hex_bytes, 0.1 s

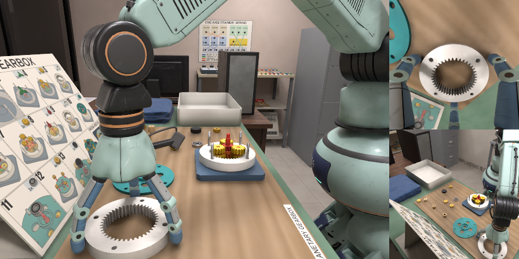R -97 261 334, 0 100 0, 14 0 -99, 139, tips 0 -77 146, 67 39 147, -67 39 147. Base. Camera 288, 0 31 95, 100 -1 0

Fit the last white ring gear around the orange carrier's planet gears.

8017FF8078008008000DF8007E47FA8108147FA7E580C7EC800800800
